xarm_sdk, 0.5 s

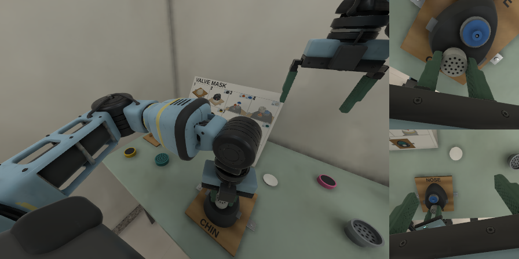R 598 -79 315, 0 -1 -100, 0 -100 1, 110. L 401 51 85, 0 0 -100, 24 -97 0, 35. Base. Camera 216 40 446, 71 37 -60, 46 -89 0
right.set_servo_cartesian([598.5, -78.7, 315.3, 179.7, 0.0, 0.1])
right.set_gripper_position(850)
left.set_servo_cartesian([401.3, 50.7, 85.1, -179.9, -0.1, 13.6])
left.set_gripper_position(268)
base.move(0.0, 0.0, 0.0)

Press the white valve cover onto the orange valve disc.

right.set_servo_cartesian([598.6, -78.9, 315.4, 179.7, 0.0, 0.1])
left.set_servo_cartesian([401.2, 50.7, 65.4, -179.9, -0.2, 13.6])
left.set_gripper_position(2)
base.move(0.0, -0.1, 0.0)
